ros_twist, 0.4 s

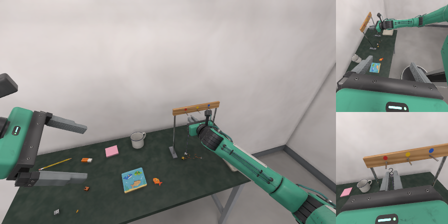R 720 -338 313, 98 -1 -21, -1 -100 2, 10. L 405 84 555, 17 -73 -66, -98 -5 -19, 110. Camera 140 -27 804, 79 -25 -57, -30 -95 0

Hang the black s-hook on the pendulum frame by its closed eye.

right_twist: {linear: {x: -0.001, y: 0.029, z: 0.002}, angular: {x: 0.00, y: 0.00, z: 0.00}}
right_gripper: {position: 0.007}
left_twist: {linear: {x: 0.000, y: 0.000, z: 0.000}, angular: {x: 0.00, y: 0.00, z: 0.00}}
left_gripper: {position: 0.110}
